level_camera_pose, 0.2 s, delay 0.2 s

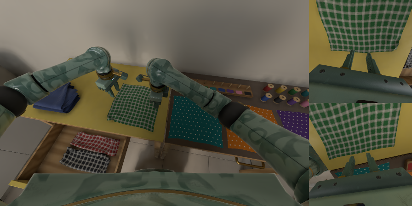R 14 484 305, 0 100 0, 21 0 98, 36. L -210 487 373, 0 100 0, -42 0 -91, 36. Base. Head 0 58. Camera 1306, 0 85 53, 100 0 0
R504621326500600500521500598036 L448622343500600500458500409036 B500500500 E500500

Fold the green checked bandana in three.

R506622344500600501521500598036 L451623358500600500468500405036
